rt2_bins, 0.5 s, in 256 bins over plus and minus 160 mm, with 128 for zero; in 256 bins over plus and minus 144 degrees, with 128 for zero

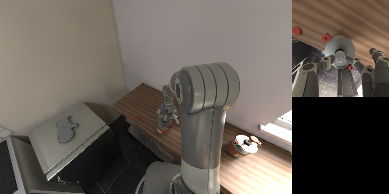R 503 93 208, 0 -3 -100, -4 -100 3, 28, tips 0 -27 174, 30 95 176, 0 25 177, -30 99 175. Base. Camera 19 171 883, 71 13 -69, 18 -98 0

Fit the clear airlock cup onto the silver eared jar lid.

0 129 129 138 128 128 128 203 128 105 137 128 128 128 128 163 145 128 128 128 128 128 128
